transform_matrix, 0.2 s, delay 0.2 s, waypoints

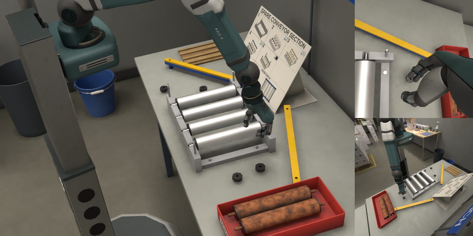R 480 -315 160, -26 39 -88, 55 -69 -47, 33, tips 15 23 124, 24 71 125, 7 71 125. Base. Camera -207 -1425 1220, 28 75 -60, 89 -44 -12
matrix: 0.793 0.552 -0.259 0.480 0.608 -0.690 0.391 -0.315 0.037 -0.468 -0.883 0.160; gripper: 0.033; thumb: 0.015 0.023 0.124; index: 0.024 0.071 0.125; middle: 0.007 0.071 0.125
base: 0.000 0.000 0.000

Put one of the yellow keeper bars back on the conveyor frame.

matrix: 0.767 0.598 -0.234 0.521 0.640 -0.687 0.344 -0.331 0.045 -0.413 -0.909 0.145; gripper: 0.034; thumb: 0.016 0.023 0.124; index: 0.024 0.072 0.125; middle: 0.006 0.071 0.125
base: -0.001 0.000 0.000
